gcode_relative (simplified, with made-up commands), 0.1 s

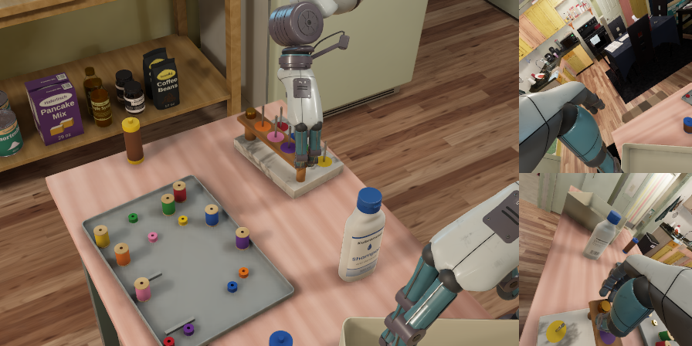R 475 -452 990, 1 0 -100, 44 90 0, 33, tips 21 32 153, 34 85 154, 9 85 154. L 686 158 1331, 0 0 -100, -100 0 0, 119, tips 22 14 152, 30 -130 154, 6 -130 154. Base. Camera 1052 411 1886, -35 -64 -68, -88 47 2

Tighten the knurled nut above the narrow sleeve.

T1 G91 G1 X1.2 Y0.6 Z1.3 A0.0 B0.0 C0.0 S24.4
T1 M100 (thumb) 0.0 3.0 0.0
T1 M100 (index) 0.0 -3.0 0.0
T1 M100 (middle) 0.0 -4.0 0.0
